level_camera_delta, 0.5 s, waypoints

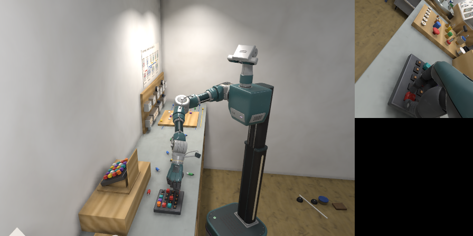R 1 821 996, 0 100 1, -21 1 -98, 4, tips 16 33 124, 17 61 125, 6 45 63, -11 43 55, -22 42 51. Base. Camera 866, 0 39 92, 100 0 0

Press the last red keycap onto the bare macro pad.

R499499500500500500505t500496500i500504500m500500500r500500500l500500500 B500500500
